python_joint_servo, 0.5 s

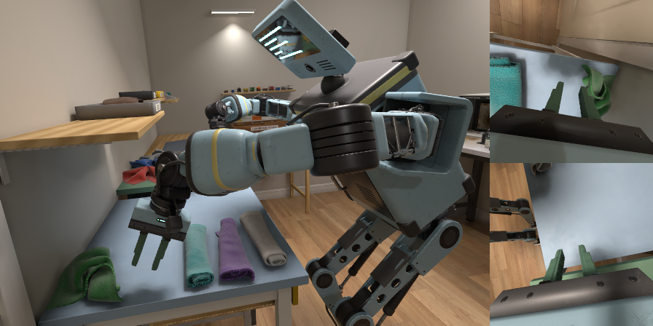R joints 142 71 -105 114 -65 73 -49, 458 -284 893, 1 42 -91, 100 -2 0, 29. L joints 133 37 -111 83 80 -59 -39, 687 244 826, 42 0 -91, 91 -1 42, 30. Torso joints 311. Base. Camera 571 801 1162, -18 -95 -25, -98 20 -5
right.servo_j([2.471, 1.242, -1.828, 1.998, -1.135, 1.278, -0.858])
right.gripper.move(0.029)
left.servo_j([2.322, 0.642, -1.931, 1.445, 1.399, -1.036, -0.689])
left.gripper.move(0.030)
torso.move(0.311)
base.move(0.000, 0.000, 0.000)

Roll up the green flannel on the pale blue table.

right.servo_j([2.469, 1.241, -1.826, 1.993, -1.132, 1.283, -0.870])
left.servo_j([2.313, 0.651, -1.922, 1.437, 1.393, -1.013, -0.689])
